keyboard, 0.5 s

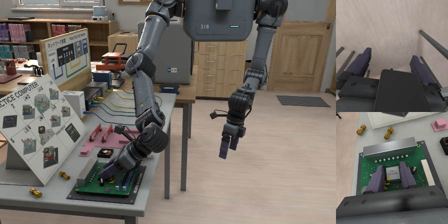R -199 541 829, -78 62 9, 12 0 99, 37. L 248 581 1047, -12 99 -2, -55 -9 -83, 94. Base. Camera 1360, 0 37 93, 100 -1 0

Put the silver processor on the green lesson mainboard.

R> z7
